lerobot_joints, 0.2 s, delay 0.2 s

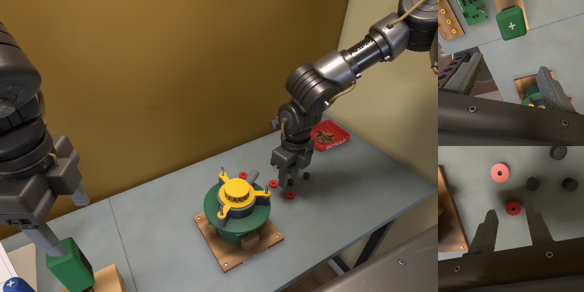R joints 118 14 -127 112 -53 15 -11, 481 -134 863, 0 0 -100, 25 -97 0, 37. L joints 157 45 -129 123 -80 44 40, 385 347 1093, 0 -1 -100, 90 -43 0, 74. Torso joints 626. Camera 70 231 1432, 71 -29 -65, -41 -91 -4
{"right_j1.pos": 118.3, "right_j2.pos": 14.0, "right_j3.pos": -126.7, "right_j4.pos": 112.0, "right_j5.pos": -53.3, "right_j6.pos": 15.3, "right_j7.pos": -10.5, "right_grip.pos": 34, "left_j1.pos": 157.5, "left_j2.pos": 45.5, "left_j3.pos": -128.7, "left_j4.pos": 123.1, "left_j5.pos": -79.6, "left_j6.pos": 44.1, "left_j7.pos": 40.2, "left_grip.pos": 67, "t1.pos": 625.8}

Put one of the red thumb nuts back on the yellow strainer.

{"right_j1.pos": 117.8, "right_j2.pos": 14.1, "right_j3.pos": -126.8, "right_j4.pos": 112.4, "right_j5.pos": -53.2, "right_j6.pos": 14.6, "right_j7.pos": -10.3, "right_grip.pos": 34, "left_j1.pos": 157.5, "left_j2.pos": 45.2, "left_j3.pos": -128.6, "left_j4.pos": 123.0, "left_j5.pos": -79.7, "left_j6.pos": 44.1, "left_j7.pos": 40.2, "left_grip.pos": 67, "t1.pos": 625.8}
